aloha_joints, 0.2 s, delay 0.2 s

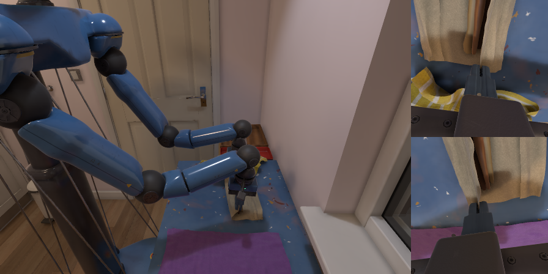R joints -20 30 72 3 -108 -69, 555 -29 886, -12 1 -99, 99 0 -12, 2. L joints -6 25 81 1 -112 -83, 553 160 886, -12 -1 -99, -99 -1 12, 2. Torso joints 708. Base. Camera 494 -612 1504, -7 87 -48, 100 6 -5
[-0.109, 0.435, 1.405, 0.021, -1.958, -1.449, 0.02, -0.353, 0.528, 1.253, 0.052, -1.885, -1.203, 0.02, 0.708, 0.000, 0.000, 0.000]

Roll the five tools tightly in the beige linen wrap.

[-0.105, 0.494, 1.265, 0.013, -1.912, -1.457, 0.04, -0.341, 0.592, 1.098, 0.051, -1.830, -1.218, 0.04, 0.708, 0.000, 0.000, 0.000]
